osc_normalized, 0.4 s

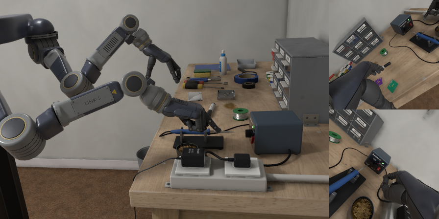R 729 -156 75, 27 5 -96, 95 17 27, 0, tips 33 78 95, 28 106 124, 5 40 64, -10 37 59, -22 38 54. L 560 193 149, 0 0 -100, -100 0 0, 96, tips 15 12 123, 21 -106 124, 4 -106 125, -13 -107 122, -28 -104 102. Camera 820 -990 461, -20 92 -34, 98 19 -7

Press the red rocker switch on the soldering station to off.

[0.217, 0.098, -0.158, -0.002, -0.011, -0.002, 1.00, 0.000, 0.000, 0.000, 0.000, 0.000, 0.000, 0.000, 0.000, 0.000, 0.000, 0.000, 0.000, 0.000, 0.000, 0.000, 0.001, 0.002, -0.001, 0.000, 0.000, 0.000, -1.00, 0.000, 0.000, 0.000, 0.000, 0.000, 0.000, 0.000, 0.000, 0.000, 0.000, 0.000, 0.000, 0.000, 0.000, 0.000]
